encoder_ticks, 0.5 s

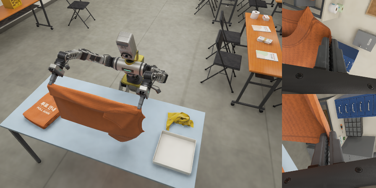R joints 134 28 -110 41 -78 59 -78, 679 -316 541, 88 0 -47, 47 0 88, 5. L joints 124 30 -81 42 77 -68 -77, 678 315 542, 89 1 -47, 47 0 89, 3. Torso joints 353. Base. Camera 1376 559 1430, -66 -22 -72, -33 94 1
3570,2372,792,2509,1164,2717,1155,5,3455,2385,1127,2522,2922,1273,1169,3,353,0,0,2048

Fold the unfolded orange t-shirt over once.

3582,2430,769,2631,1129,2685,1226,6,3432,2448,1122,2643,2902,1279,1233,0,353,0,0,2048
